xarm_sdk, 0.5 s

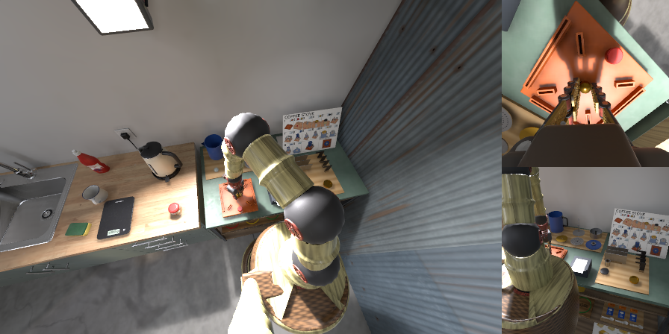R 420 228 905, 0 0 -100, -74 67 0, 23. Base. Camera 45 188 1895, 50 -6 -87, -11 -99 0
arm.set_servo_cartesian([420.0, 227.6, 904.7, 179.9, -0.1, -132.3])
arm.set_gripper_position(150)
base.move(0.0, 0.0, 0.0)

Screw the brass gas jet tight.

arm.set_servo_cartesian([419.9, 227.5, 904.9, 179.9, -0.2, -132.8])
arm.set_gripper_position(234)
